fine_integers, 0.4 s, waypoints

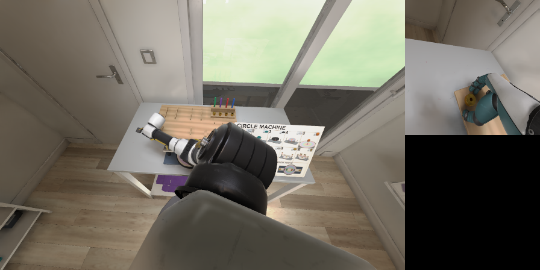R 531 -468 825, 0 1 -100, 86 -51 0, 46, tips 15 16 124, 24 77 125, 6 78 126, -10 40 66, -21 39 59. Base. Head -67 53. Camera 20 -73 1549, 23 -55 -80, -92 -39 0
53106,-46771,82489,-27290,-15474,-108,4614,1538,1627,12437,2357,7727,12542,647,7755,12561,-1003,4018,6601,-2112,3902,5927,0,0,0,-11702,9264

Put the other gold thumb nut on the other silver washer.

53112,-46757,82491,-27290,-15471,-107,1046,1541,2937,12448,2364,6376,12558,647,6455,12561,-1011,4035,6564,-2080,3895,5935,2,-5,-1,-11690,9258
